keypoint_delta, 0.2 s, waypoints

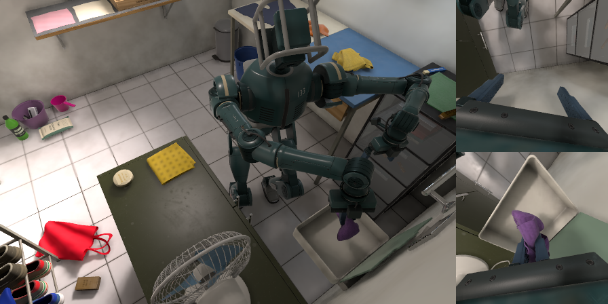R 345 756 318, 15 97 -17, 98 -16 -7, 12. L 558 835 591, 0 100 -1, 98 0 19, 110. Base. Camera 1754, 0 80 60, 100 1 0

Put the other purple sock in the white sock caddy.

R509499498506500497497501497 L500500500 B500500500
